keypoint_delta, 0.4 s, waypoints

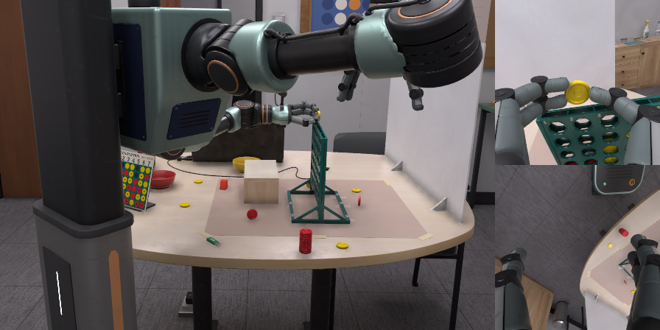R 243 139 927, 0 100 0, -72 0 69, 126, tips 0 -75 146, 12 74 147, -12 74 147. L 224 288 1552, 100 0 -3, -3 22 -97, 23, tips 0 22 130, 12 -17 130, -12 -19 131. Base. Camera 570, 0 28 96, 100 0 0

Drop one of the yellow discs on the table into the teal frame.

R499500500 L499500502499499511499505484t500494497i500503499m500505498 B500499500
